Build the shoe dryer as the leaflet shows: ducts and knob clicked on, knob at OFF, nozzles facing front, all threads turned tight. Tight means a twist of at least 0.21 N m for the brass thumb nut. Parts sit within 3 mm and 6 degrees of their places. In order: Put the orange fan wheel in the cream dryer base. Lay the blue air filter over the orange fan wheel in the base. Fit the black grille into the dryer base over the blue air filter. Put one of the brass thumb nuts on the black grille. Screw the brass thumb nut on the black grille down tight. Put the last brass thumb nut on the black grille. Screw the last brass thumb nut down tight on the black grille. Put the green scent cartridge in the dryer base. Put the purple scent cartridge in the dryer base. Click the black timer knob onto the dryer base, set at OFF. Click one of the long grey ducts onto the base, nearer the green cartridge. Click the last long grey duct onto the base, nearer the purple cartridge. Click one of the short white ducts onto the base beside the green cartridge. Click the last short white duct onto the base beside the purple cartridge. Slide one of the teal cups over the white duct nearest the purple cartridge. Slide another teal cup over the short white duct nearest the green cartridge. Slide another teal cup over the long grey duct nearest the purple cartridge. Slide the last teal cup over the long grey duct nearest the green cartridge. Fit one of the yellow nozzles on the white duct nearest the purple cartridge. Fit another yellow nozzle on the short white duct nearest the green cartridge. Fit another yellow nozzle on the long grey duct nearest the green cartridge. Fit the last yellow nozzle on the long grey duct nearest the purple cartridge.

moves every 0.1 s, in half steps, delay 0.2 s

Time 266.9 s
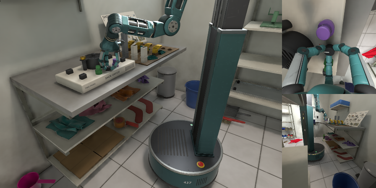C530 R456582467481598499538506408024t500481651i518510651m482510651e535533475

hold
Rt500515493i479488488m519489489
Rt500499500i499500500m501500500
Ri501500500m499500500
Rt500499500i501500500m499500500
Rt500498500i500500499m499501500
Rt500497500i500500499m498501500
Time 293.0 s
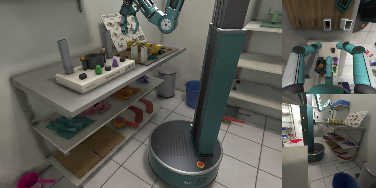C530 R485550524498600498539499408047t500468653i528516652m472516653e537533491

R572556497
R539556498
R514536498
hold
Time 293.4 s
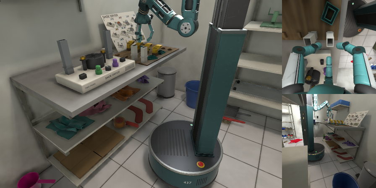C530 R504561524499600499539500408047t500468653i528516652m472516653e561536481

hold
hold
R499514502502500499500
R497530503
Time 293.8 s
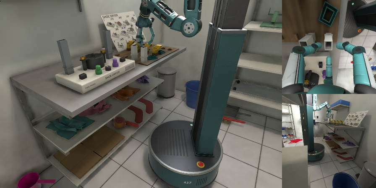C530 R505564524500600499539500408047t500468653i528516652m472516653e564536479

R496540501
R498542501
R500536500
R502526499
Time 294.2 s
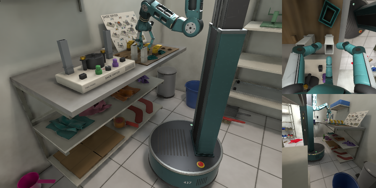C530 R505571524500600500539500408047t500468653i528516652m472516653e566536478

R500514500
hold
R500500500
hold
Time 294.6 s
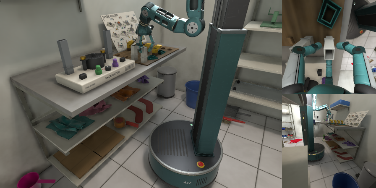C530 R505576524500600500539500408047t500468653i528516652m472516653e568535477

Rt500504500i499499501m503498500
Rt500509500i494496501m508496500
Rt500513500i490494501m511494500
Rt500511500i489494500m511494500
Ri494497499m505497499
